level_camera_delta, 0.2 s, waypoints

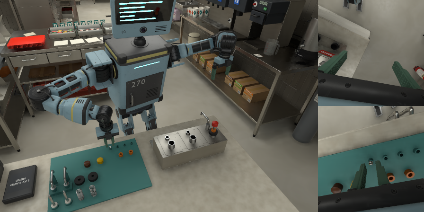R -254 856 785, 0 100 0, 94 0 33, 23. L 384 610 1130, 0 100 0, 84 0 54, 110. Base. Camera 906, 1 60 80, 100 -2 0

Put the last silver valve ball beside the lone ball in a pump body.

R500514500499499500500 L500500500500500500500 B499500500
